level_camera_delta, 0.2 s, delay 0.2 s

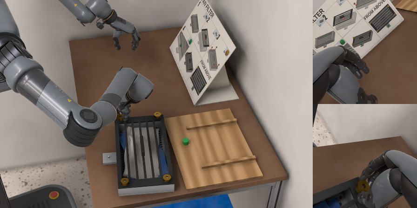R -144 1245 1347, 0 100 -1, -67 0 75, 13, tips 13 31 123, 25 65 124, 6 58 123, -13 40 61. L -136 1153 1681, -2 100 1, -99 -2 -11, 46, tips 17 -16 124, 26 -78 125, 6 -78 125, -15 -78 121. Base. Camera 1307, -1 66 75, 100 1 0

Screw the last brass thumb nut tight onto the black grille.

R494499499500591500487t510533486i499483494m500490495r500501496 L498499500500500500501t500501500i500500500m500499499r500500500 B500500500
